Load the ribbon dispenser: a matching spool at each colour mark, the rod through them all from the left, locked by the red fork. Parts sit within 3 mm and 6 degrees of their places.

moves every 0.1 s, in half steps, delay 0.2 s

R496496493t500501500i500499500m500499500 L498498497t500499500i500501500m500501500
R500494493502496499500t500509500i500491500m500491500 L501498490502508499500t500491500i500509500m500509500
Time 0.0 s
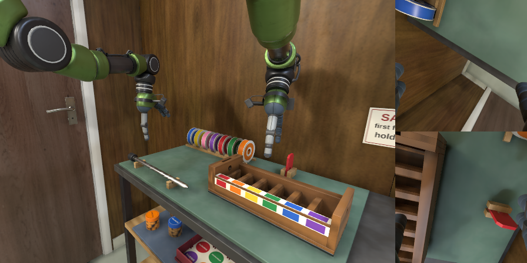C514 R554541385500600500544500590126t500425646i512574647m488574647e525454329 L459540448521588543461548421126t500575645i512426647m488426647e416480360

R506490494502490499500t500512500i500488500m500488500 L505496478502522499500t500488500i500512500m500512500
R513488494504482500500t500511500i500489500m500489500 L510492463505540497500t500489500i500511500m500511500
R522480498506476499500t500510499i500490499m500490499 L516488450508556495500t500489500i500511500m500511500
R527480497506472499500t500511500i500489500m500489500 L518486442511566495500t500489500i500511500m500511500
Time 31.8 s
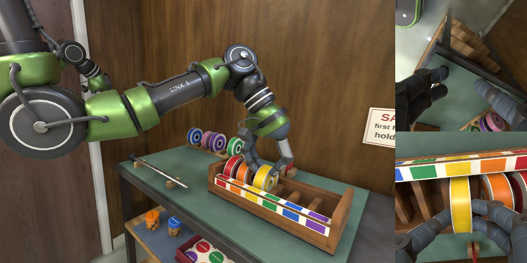C514 R541546356513598516429498571019t500483645i512519646m488518646e445512325 L419527436527596501527491596030t500524646i512477647m488477647e337514373

R501498497t500501500i500499500m500499500
Rt500498500i500502500m500502500
R499494498t500497500i500503500m500503500
R497472499t500496500i500504500m500504500
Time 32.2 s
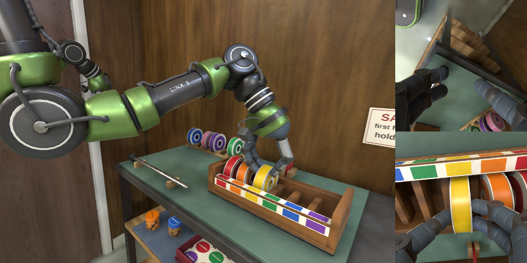C514 R541546356513598516429498571020t500482646i512519646m488519646e445512325 L419527436527596501527491596030t500524646i512477647m488477647e337514373

R498446508
R495436541t500497500m500501500
R491446576501500497500t500498500i500500501
R488468609i500499500
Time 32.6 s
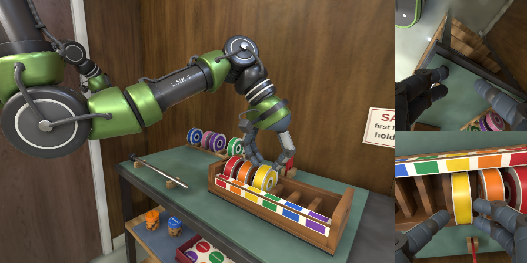C514 R541540357513598516429498571028t500478646i512523646m488523646e446512325 L419527436527596501527491596030t500524646i512477647m488477647e337514373

R487484623501500497500i500499500
R486496632501500497500i500500499
R486500632502502496500i500501500m500501500
R486500632i500501500
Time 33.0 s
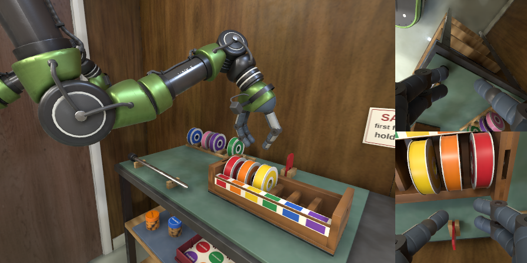C514 R540535376515598516429499571029t500477646i512522647m488523646e451510332 L419527436527596501527491596030t500524646i512477647m488477647e337514373

R486498632503500498500
R486500632502500496500
R486504632502500496500
R487512626
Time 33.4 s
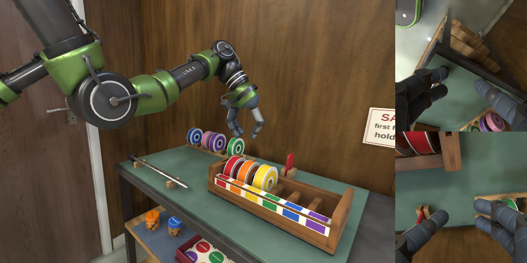C514 R538535400517597517430500571030t500476646i512523646m488523646e456506343 L419527436527596501527491596030t500524646i512477647m488477647e337514373

R488522616
R488528595502500499500
R491528569
R494518539
